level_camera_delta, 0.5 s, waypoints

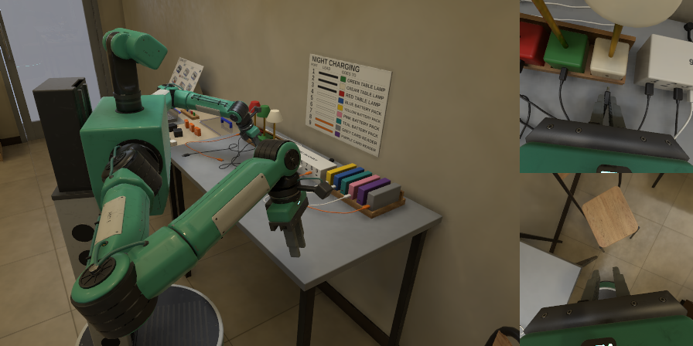R 84 507 652, 23 97 -10, -41 0 -91, 25. L -2 668 1597, 42 87 27, 54 0 -84, 10. Base. Camera 723, 0 45 89, 100 -1 0

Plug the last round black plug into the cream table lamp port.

L511507514501500500490 B500500500
